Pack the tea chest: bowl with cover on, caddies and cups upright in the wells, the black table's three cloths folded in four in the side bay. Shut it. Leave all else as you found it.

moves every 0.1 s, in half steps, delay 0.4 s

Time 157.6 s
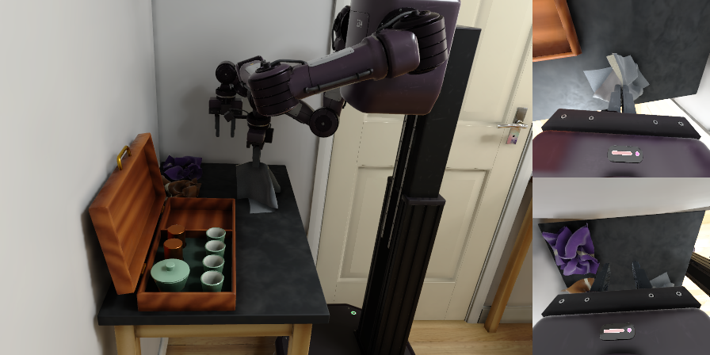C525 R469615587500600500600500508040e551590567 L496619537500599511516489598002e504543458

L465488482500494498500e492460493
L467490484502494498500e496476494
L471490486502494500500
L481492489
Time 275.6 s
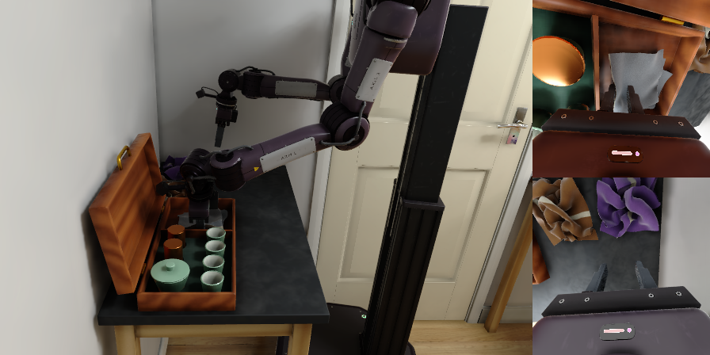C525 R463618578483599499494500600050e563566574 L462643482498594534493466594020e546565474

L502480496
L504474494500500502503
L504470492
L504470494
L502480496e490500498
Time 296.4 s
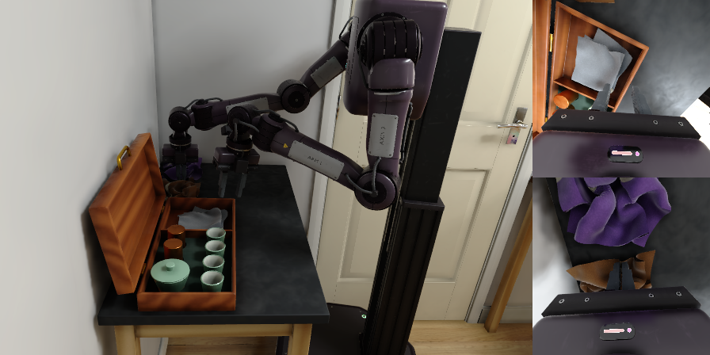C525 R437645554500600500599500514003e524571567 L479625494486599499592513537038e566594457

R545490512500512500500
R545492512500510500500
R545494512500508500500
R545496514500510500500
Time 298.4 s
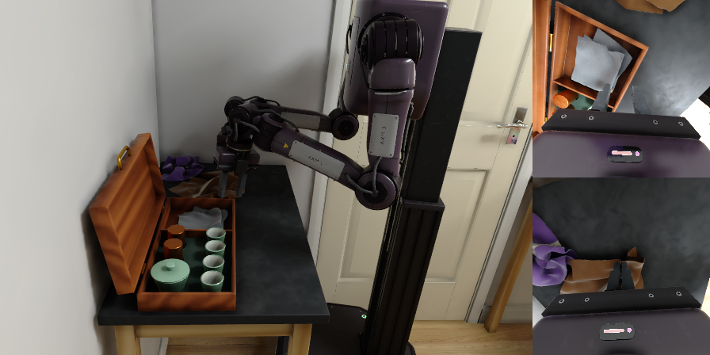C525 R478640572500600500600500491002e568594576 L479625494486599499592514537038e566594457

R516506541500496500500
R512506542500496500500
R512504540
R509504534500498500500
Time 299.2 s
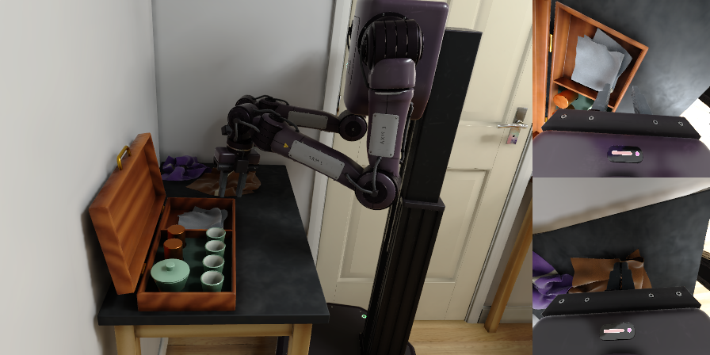C525 R486642589500600500600500493002e576595577 L479625494486599499592514537038e566594457

hold
hold
hold
hold
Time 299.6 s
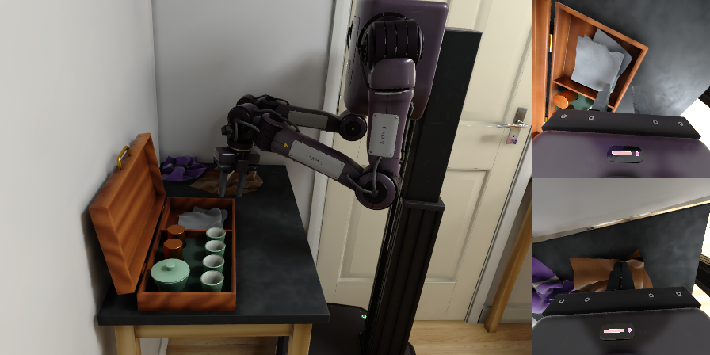C525 R487643591500600500600500494002e576595577 L479625494486599499592514537038e566594457

R502498498
hold
R502498498
hold
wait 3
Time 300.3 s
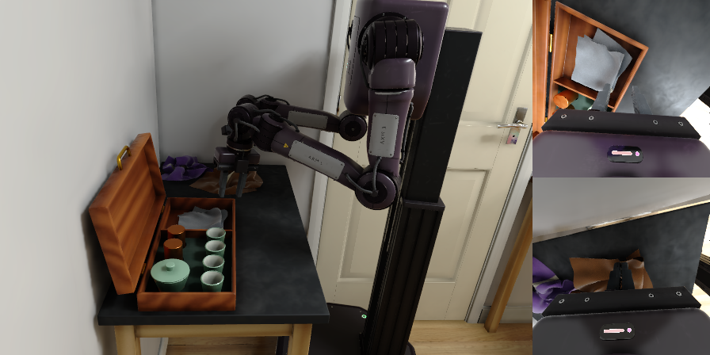C525 R487643591500600500600500494002e576595577 L479625494486599499592514537038e566594457

hold
R500500498 B500500499
R500500494500498500500 B501500497
R498498488500496500500 B502500493
R497498484500496500500 B503500489
R495500480500494500500 B504500486
R495500476500494500500 B505500483
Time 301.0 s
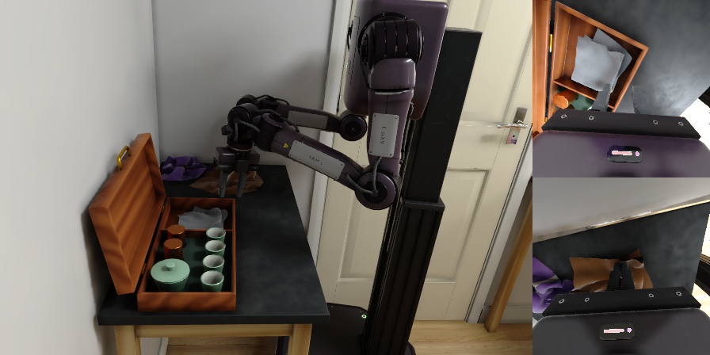C525 R487643591500600500600500494002e576595577 L479625494486599499592514537038e566594457

R494498472500494500500 B506500481
R495498468498492500500 B506500480
R495498468498492500500 B506500479
R494498468500492500500 B506500479
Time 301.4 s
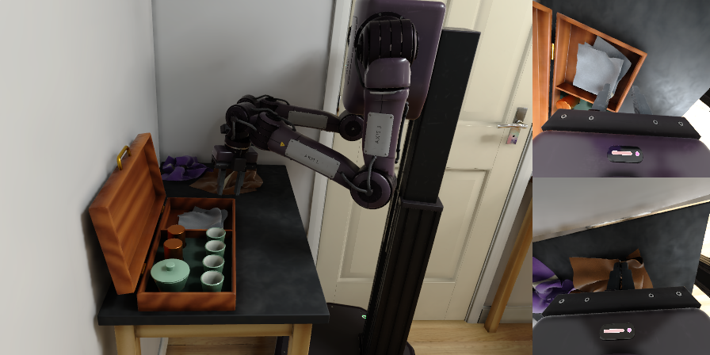C525 R487643591500600500600500495002e576595577 L477625498486599499593514535038e563594458

R494498471500492502500 B506500479
R494498473500492502500 B506500481
R494498475500494500500 B505500483
R494498479500494500500 B504500485
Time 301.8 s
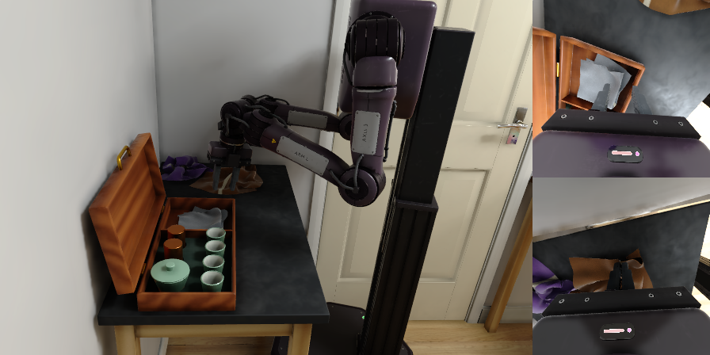C525 R487643591500600500600500494002e576595578 L474625505486599500595514529038e557594460

R497500482 B503500487
R499500486500498500500 B503500491
R500498492500498500500 B502500495
R502498498
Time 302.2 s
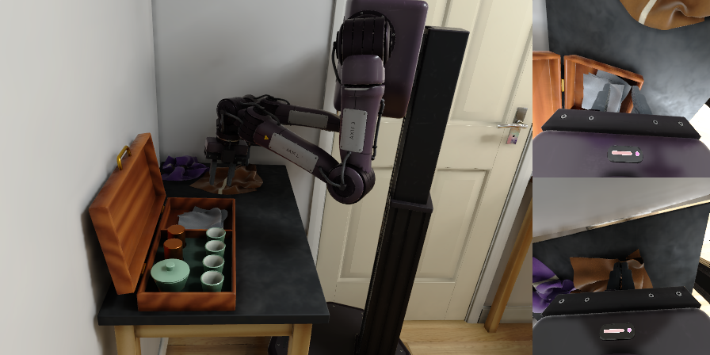C525 R487643591500600500600500494002e577595579 L471625512486599501596514523038e551594462

hold
hold
hold
L504500507
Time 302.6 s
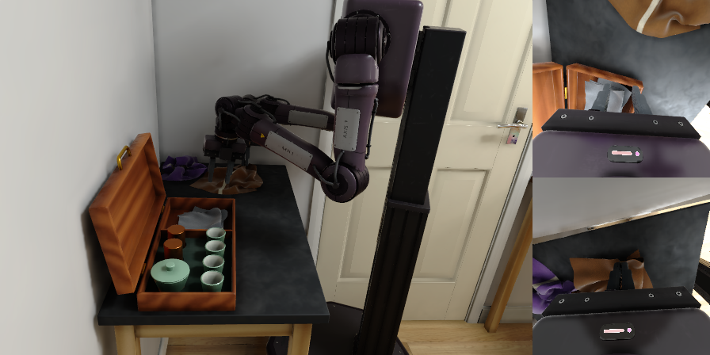C525 R487643592500600500600500493002e577595579 L469625516486599502597514520038e548594464

L506502517500498498500
L511504530499498494500
L514508542501496494500
L516508552501496494500
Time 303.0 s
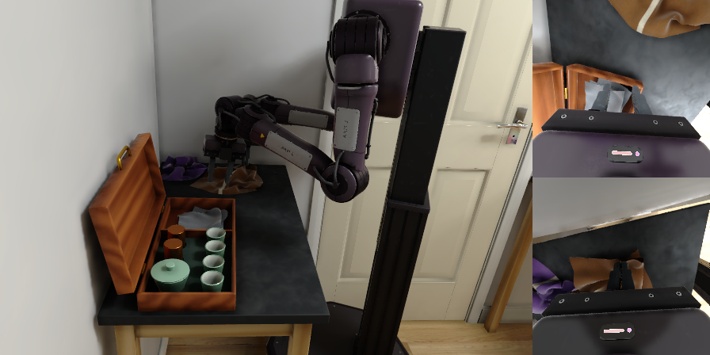C525 R487643592500600500600500494002e577595579 L470625516486599502597514520038e548594464

L518508553500496492500
L512504534
L505500511500500498500e484500500
Le483498489
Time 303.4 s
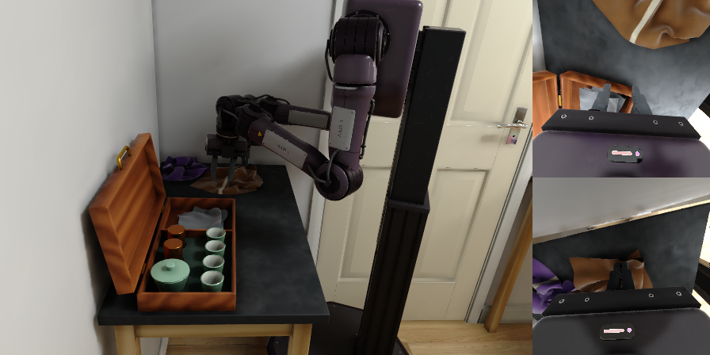C525 R487643592500600500600500494002e577595579 L472626523490599501597510523038e545595466

L505502515500498498500
L513506540501496494500
L513506540e478500521
Le478498503
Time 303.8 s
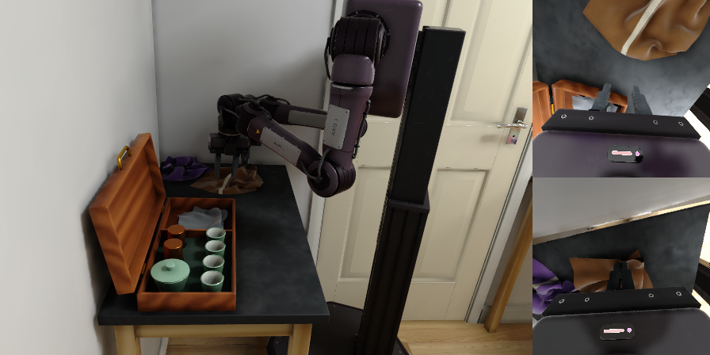C525 R487643592500600500600500494002e577595579 L473627530493600500597507524038e541595469

hold
L505500505500500498497e487498505
L512504526499498496497e482498520
L512506536499498494500e486498530
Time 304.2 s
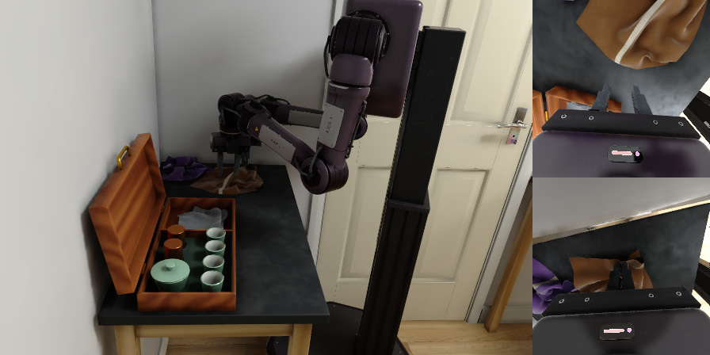C525 R487643592500600500600500494002e577595579 L475628536496600500597504525038e537594471

L509504531501498496500e492498526
L506502519502498498500
hold
hold
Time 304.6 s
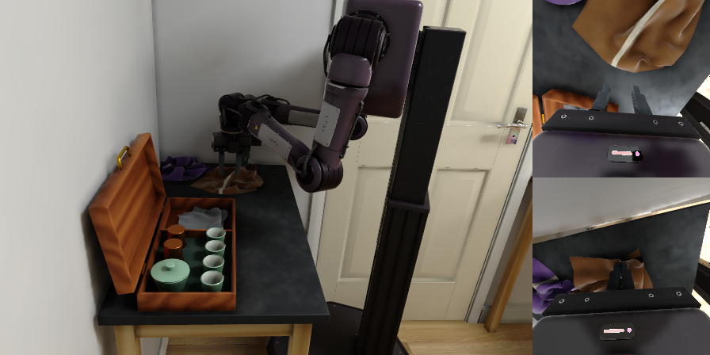C525 R487643591500600500600500494002e577595579 L476629540498600500597502526036e534594472

hold
hold
hold
hold
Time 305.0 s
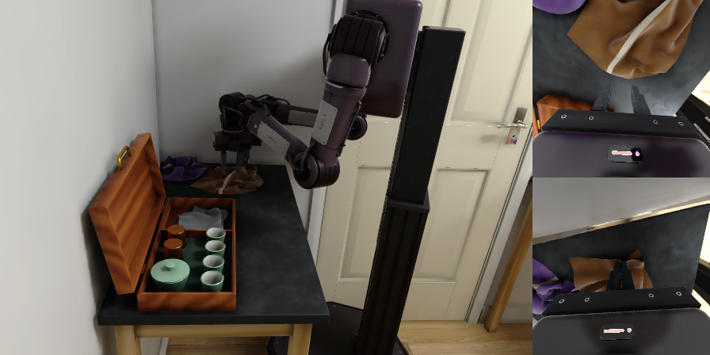C525 R487643592500600500600500494002e577595579 L477630543500600500596500527035e533594476

L500502500500502500500
L498504500500504500500
L492508502500508500500
L491512504500512500500
L489516505500514500500
L487518505500514500500
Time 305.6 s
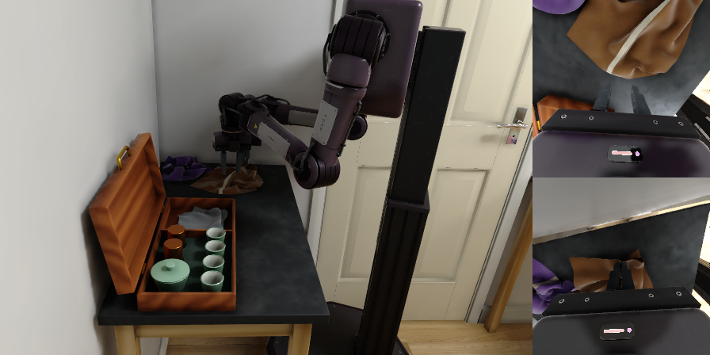C525 R487643592500600500600500494002e577595579 L477630543500600500597500526035e533594476

L487518505500516500500
L486518503502516500500
L488520503502512502500
L494522501500506502500
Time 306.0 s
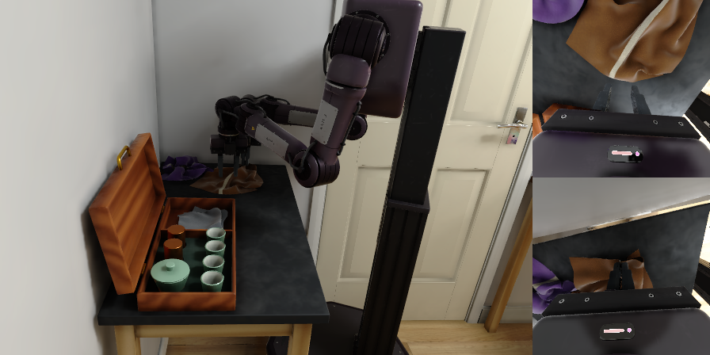C525 R487643592500600500600500494002e577595579 L474633545500600500598500517035e533594478

L498524500
L500524500500502500500
L502526500
L502524498
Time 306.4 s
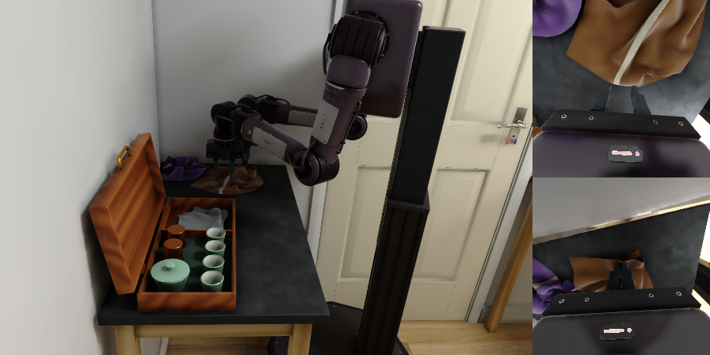C525 R487643592500600500600500494002e577595579 L471638546500600500600500507035e533593481

L502522498
L502520498
L502514500
L502508500
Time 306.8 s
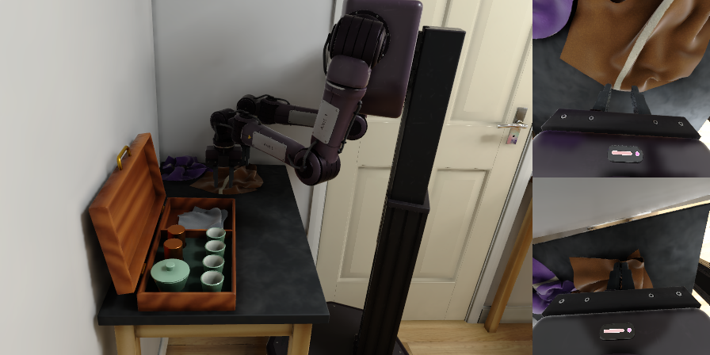C525 R487643592500600500600500494002e577595579 L471644546500600500600500506035e534593482

hold
hold
hold
hold
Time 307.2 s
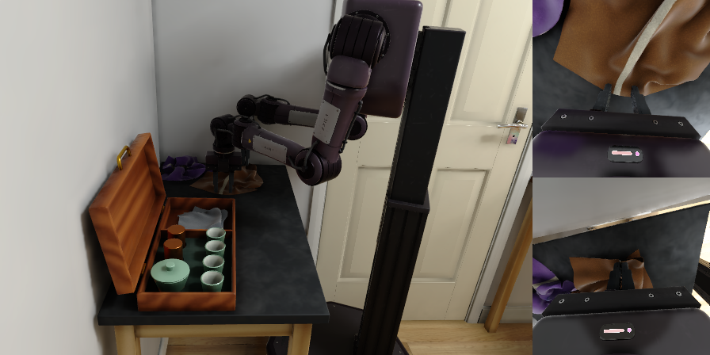C525 R487643592500600500600500494002e577595579 L471648546500600500600500506035e535593482

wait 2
L500500498
hold
L502498498
hold
L502500498
hold
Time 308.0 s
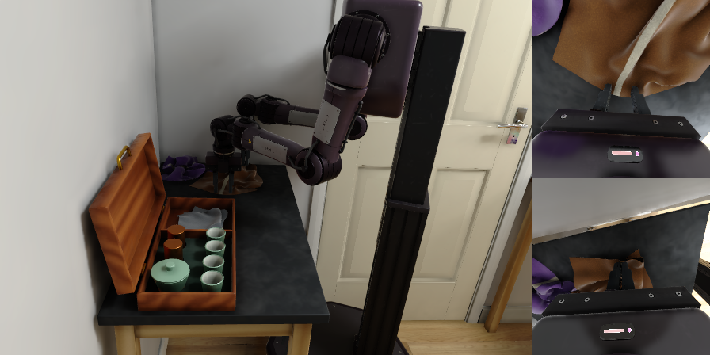C525 R487643592500600500600500494002e577595579 L471648546500600500600500506035e535593482

hold
L502504500
hold
L502504498500500500494
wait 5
L502504498500500500494
